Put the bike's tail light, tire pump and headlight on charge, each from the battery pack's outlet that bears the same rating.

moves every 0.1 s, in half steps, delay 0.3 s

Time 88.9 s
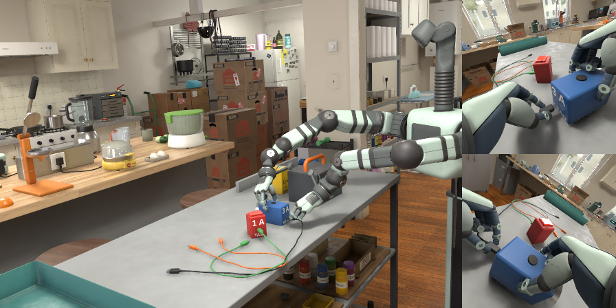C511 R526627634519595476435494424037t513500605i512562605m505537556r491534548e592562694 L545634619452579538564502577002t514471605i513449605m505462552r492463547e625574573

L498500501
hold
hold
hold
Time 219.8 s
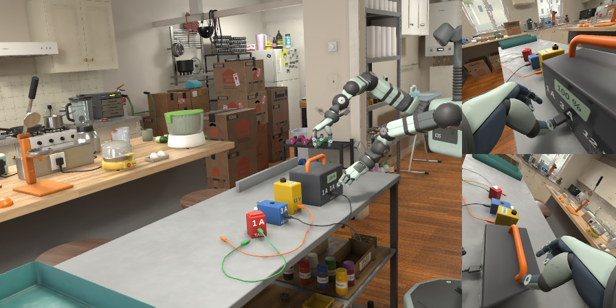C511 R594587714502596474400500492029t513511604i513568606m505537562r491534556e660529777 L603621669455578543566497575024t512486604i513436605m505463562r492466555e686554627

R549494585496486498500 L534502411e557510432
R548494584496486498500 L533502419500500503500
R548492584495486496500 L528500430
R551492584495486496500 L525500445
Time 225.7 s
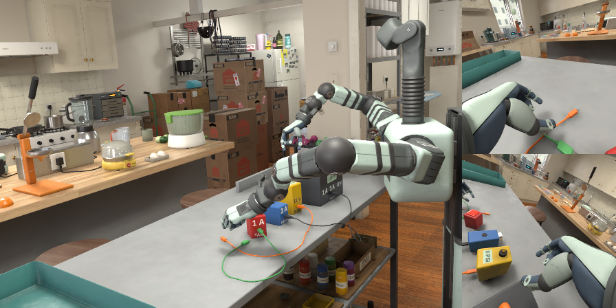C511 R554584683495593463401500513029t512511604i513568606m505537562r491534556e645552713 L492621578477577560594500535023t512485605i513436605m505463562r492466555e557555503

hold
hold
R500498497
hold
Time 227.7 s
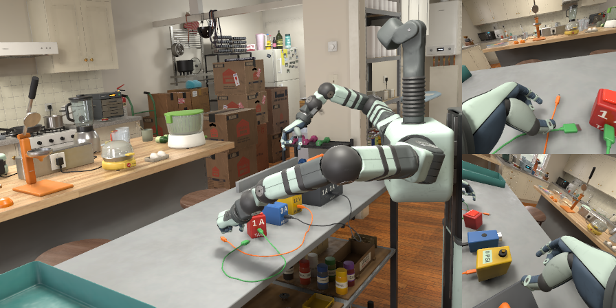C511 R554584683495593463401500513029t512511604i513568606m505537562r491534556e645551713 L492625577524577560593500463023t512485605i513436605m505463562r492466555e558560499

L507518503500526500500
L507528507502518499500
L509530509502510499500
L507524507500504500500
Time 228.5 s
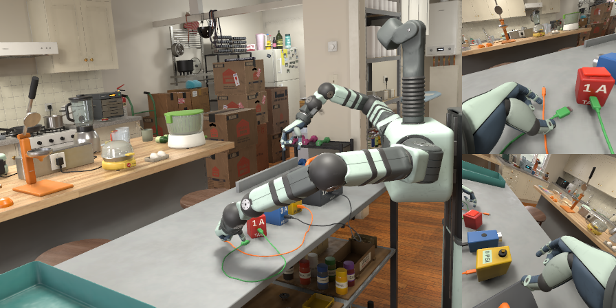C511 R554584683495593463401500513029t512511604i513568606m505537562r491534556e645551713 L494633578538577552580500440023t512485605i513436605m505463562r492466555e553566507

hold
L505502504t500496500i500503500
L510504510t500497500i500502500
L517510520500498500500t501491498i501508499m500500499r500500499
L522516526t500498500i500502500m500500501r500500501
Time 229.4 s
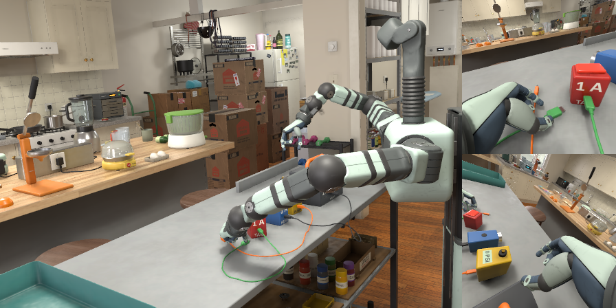C511 R554584683495593463401500513029t512511604i513568606m505537562r491534556e645551713 L498637584538577552581500441014t513479604i513441605m505464562r492466556e553567508

L506504501i499495501r500500501
hold
hold
hold
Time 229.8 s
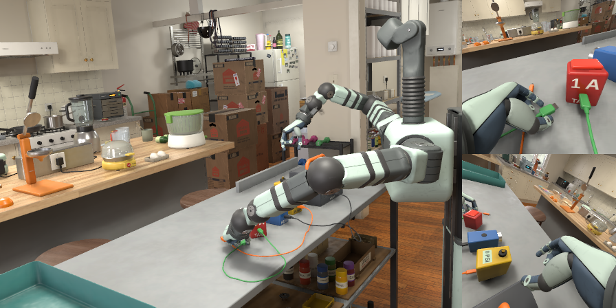C511 R554584683495593463401500513029t512511604i513568606m505537562r491534556e645551713 L500639586538576552581500441015t513480604i513441605m505463562r492466556e552568509

Lt500496500i500502500
Lt500495500i500504500
hold
Lt500496500i500504500
Lt500497500i500504500
Lt500497500i500504500
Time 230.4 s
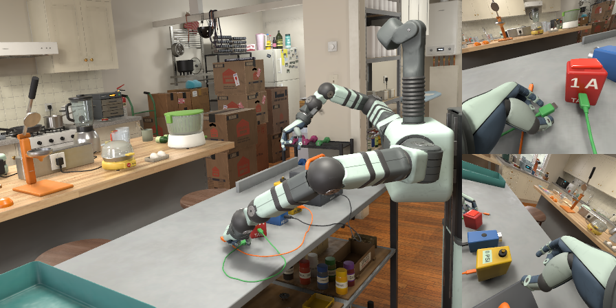C511 R554584683495593463401500513029t512511604i513568606m505537562r491534556e645551713 L500639586538577552581500441010t513477604i513444605m506463563r492466555e552568509

Lt500497500i501504500
Lt500498499
Lt500491497i501509497m500500498r500500498
Lt501484495i502515494m500500497
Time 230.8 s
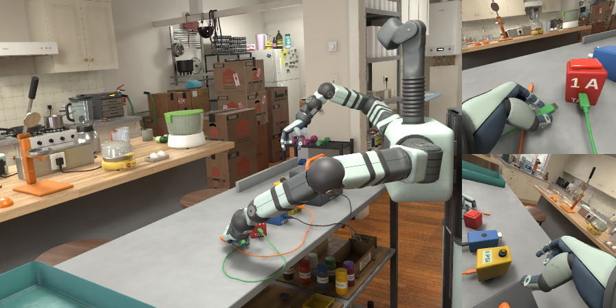C511 R554584683495593463401500513029t512511604i513568606m505537562r491534556e645551713 L500639586538577552581500441007t513475604i513447605m506463563r492466555e552568509

Lt502483494i503516493r500500497
Lt502482494i503516494m500500497
Lr500500498
Lm500500497r500500498
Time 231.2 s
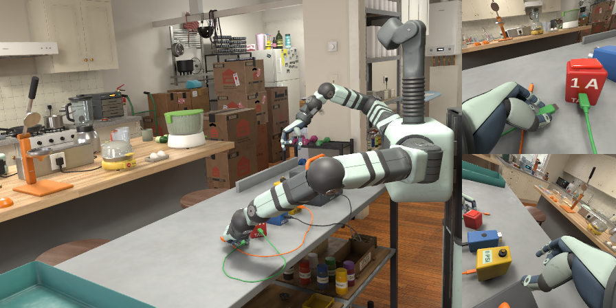C511 R554584683495593463401500513029t512511604i513568606m505537562r491534556e645551713 L500639586538577552581500441004t513473604i513449605m506463560r492466553e552568509

Lr500500498
hold
L502494499m500500497r500500498
L502490499
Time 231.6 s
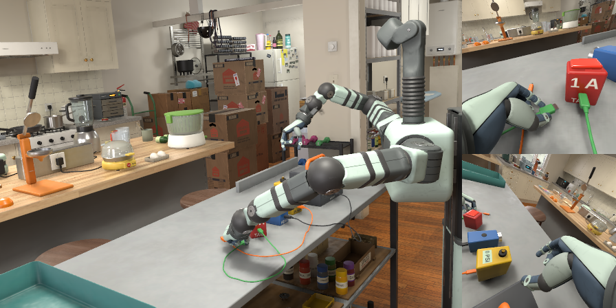C511 R554584683495593463401500513029t512511604i513568606m505537562r491534556e645551713 L500639586538577552581500441004t513473604i514448605m506463557r492466551e552568509

L498484497500498500500
L494478495500494500500t503483494m500499498r500499499
L484478492500488500500
L471482487500480500500e503504493
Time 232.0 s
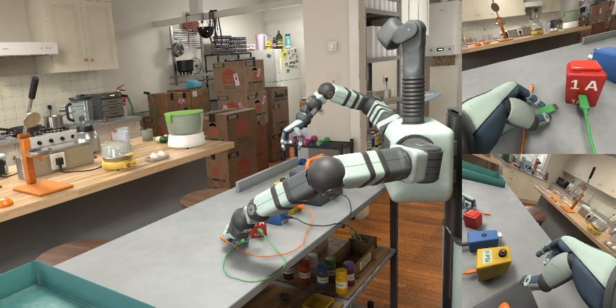C511 R554584683495593463401500513029t512511604i513568606m505537562r491534556e645551713 L499638586538577552581500441004t513472604i514448605m506463554r492466549e553567508

L459490481500472500500
L448498476500466500500r500499499
L442500475501464502500
L442502475501464502500
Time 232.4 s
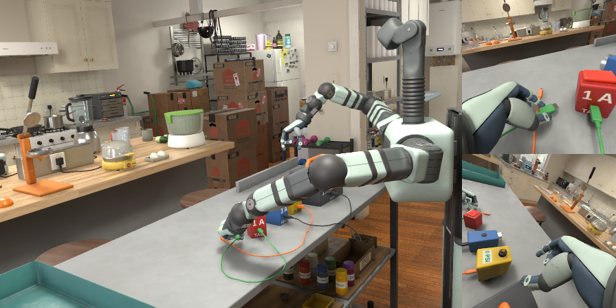C511 R554584683495593463401500513029t512511604i513568606m505537562r491534556e645551713 L491634582528577558590500457004t513472604i514448605m506462553r492465548e553567506

L442502475500462500500
L442500478500462500500
L445502478500464500500
L452506481500468500500
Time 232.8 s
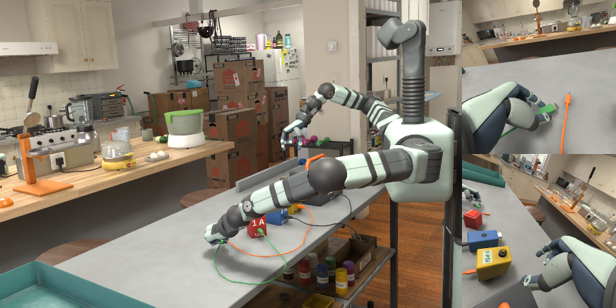C511 R554584683495593463401500513029t512511604i513568606m505537562r491534556e645551713 L479635578513576563598500480004t513472604i514448605m506462553r492464547e553568508

L463510483500474500500
L475512489498482501500
L487514492498490501500
L495512496
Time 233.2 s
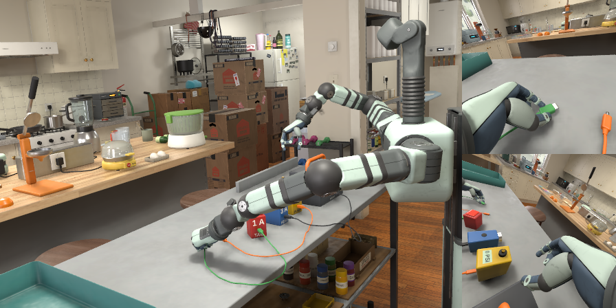C511 R554584683495593463401500513029t512511604i513568606m505537562r491534556e645551713 L467636574498576565600499504004t513472604i514448605m506462553r492464547e551571512

L502508499
Lt504483494r500499500
hold
hold
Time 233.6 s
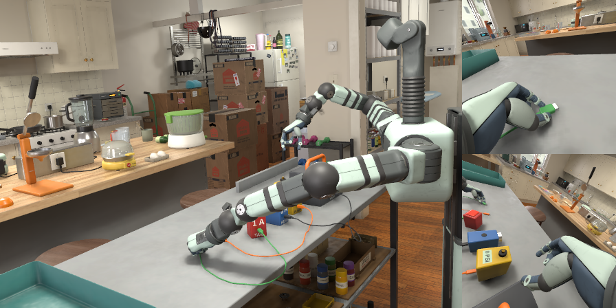C511 R554584683495593463401500513029t512511604i513568606m505537562r491534556e645551713 L465639573495577564600500508004t513472604i514448605m506462553r492464547e550572514

hold
L502498499t501485495i502515495
Lt500493498i500507498
Lt500501500i500500499
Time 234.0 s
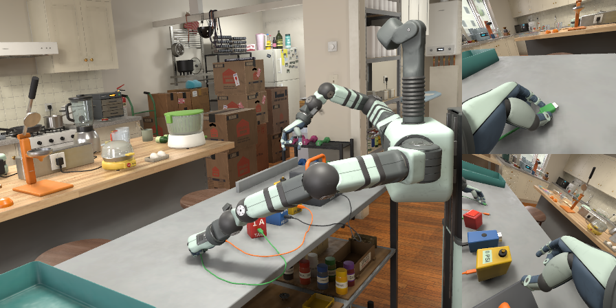C511 R554584683495593463401500513029t512511604i513568606m505537562r491534556e645551713 L465639573495577564600500508004t515472604i514448605m506462553r492463547e550572514

Li500499500
Lt500501500
hold
Lt500502500i500499500
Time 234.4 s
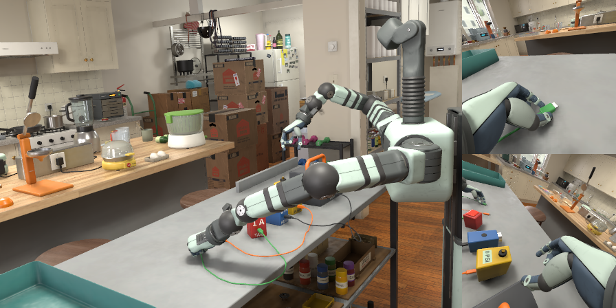C511 R554584683495593463401500513029t512511604i513568606m505537562r491534556e645551713 L465639573495577564600500508007t515474604i513447605m506462553r492463547e550572514

Lt499506500i500495500m500500502r500501501
Lt499508500i500492500m500501505r500501504
Lt499506500i500494500m500502506r500501504
Lt499503500m500501506r500501505
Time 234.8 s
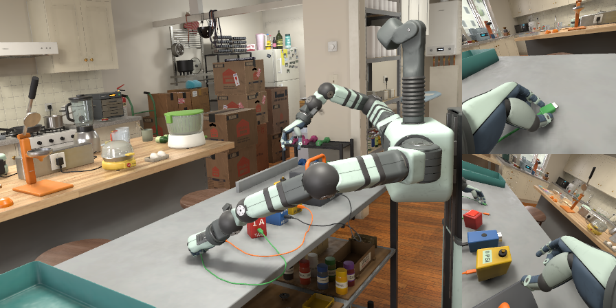C511 R554584683495593463401500513029t512511604i513568606m505537562r491534556e645551713 L465639573495577564600500508010t515477604i513445605m506462553r492464547e550572514

Lt499501500i499499500m499500505r500501504
Lr500501504
hold
hold
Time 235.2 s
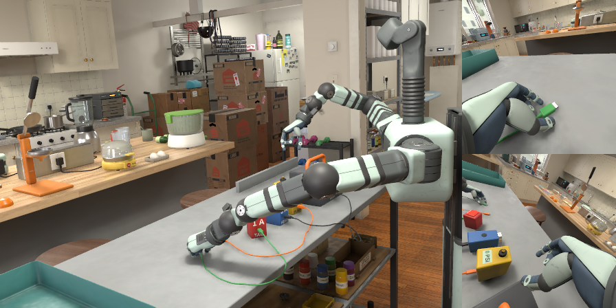C511 R554584683495593463401500513029t512511604i513568606m505537562r491534556e645551713 L465639573495577564600500508018t513482604i513439605m506464561r492465553e550572514

L503496498
L502492496
L508484497500496500500
L518476502500492500500
L534468510500486500500
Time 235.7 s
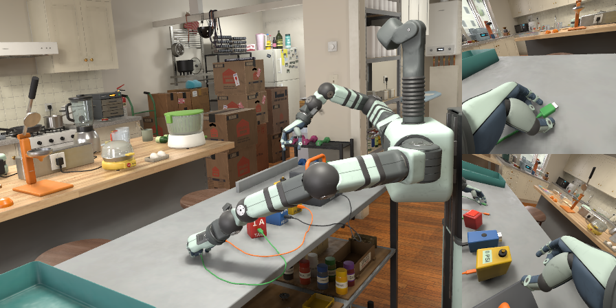C511 R554584683495593463401500513029t512511604i513568606m505537562r491534556e645551713 L465639573495577564600500508019t513483604i513438606m505464562r492466555e551572513

L551466522502478499500
L565468535502470499500
L574472545500466500500e501480502
L570480546498468501500
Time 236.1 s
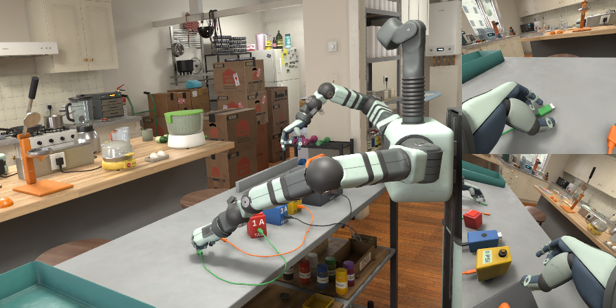C511 R554584683495593463401500513029t512511604i513568606m505537562r491534556e645551713 L472633575488576563598500519019t513483604i513438606m505464562r492466555e553566509

L557492541498472501500
L539506533500480500500
L520520525500490500500
L508522514500496500500
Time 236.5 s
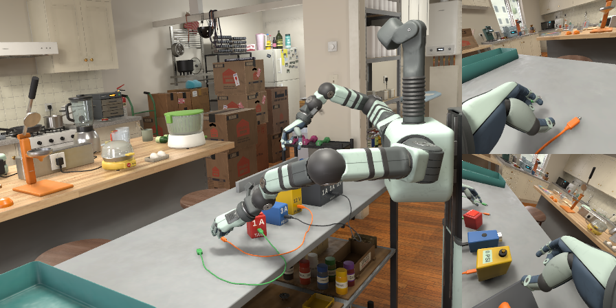C511 R554584683495593463401500513029t512511604i513568606m505537562r491534556e645551713 L486628585473576558591500542019t513483604i513438606m505464562r492466555e552562511

L502520506
L500512503
hold
hold
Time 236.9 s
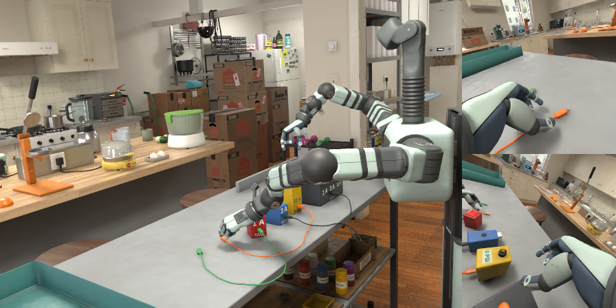C511 R554584683495593463401500513029t512511604i513568606m505537562r491534556e645551713 L488633589470576557589500546019t513483604i513438606m505464562r492466555e550564517

L500502503500498500500i500501500
L496506508t500496500i500505500
L490514517500498500500i501505499
L486520522500496500500t500499500i500502500
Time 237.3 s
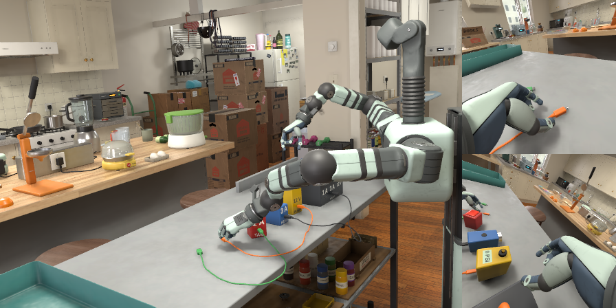C511 R554584683495593463401500513029t512511604i513568606m505537562r491534556e645551713 L487634590470576557588500547019t513482604i513439606m505464562r492466555e549565518

L490522520i500501500
L492518513t500494499i500507499r500500499
L497514507t500499500i500501500r500501500
L500508503t500497499i500503499
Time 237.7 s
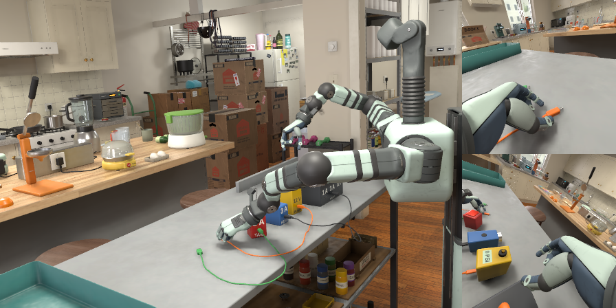C511 R554584683495593463401500513029t512511604i513568606m505537562r491534556e645551713 L485638594469577556588500548014t513480604i513442605m505464562r492466555e548568524

Lt499502500i499498500
hold
Lt499501501r500499500
Lt500495499i501505499m500500499r500499499
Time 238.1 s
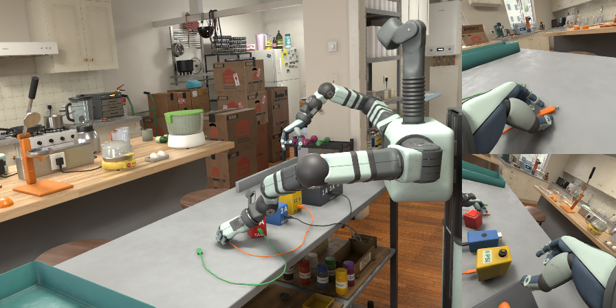C511 R555584683495593463401500513029t512511604i513568606m505537562r491534556e645551713 L484639595468576556588500548010t514477604i513445605m505464562r492467556e548569526

Rt500499500i500501500 Lt500488497i502511497m500500497r500500497
Rt500495500i500505500 Lt500483495i502516495
Rt500492500i500508500 L500500497m500500497r500500498
Rt500492500i500508500 Lt499490497i501509497m500500497r500500498
Lt500488496i502511496r500500498
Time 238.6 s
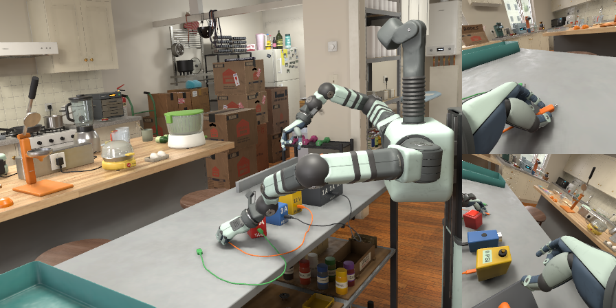C511 R554584683495593463401500513031t512509604i513569606m505537562r491534556e645551713 L484640595469576556588500548001t515471603i514451603m505464559r492466553e547569526

Lm500500497r500500498
Lt500487495i502513495r500500498
L500498497m500500498r500500498
hold
Lt500489497i502510497m500499498r500499498
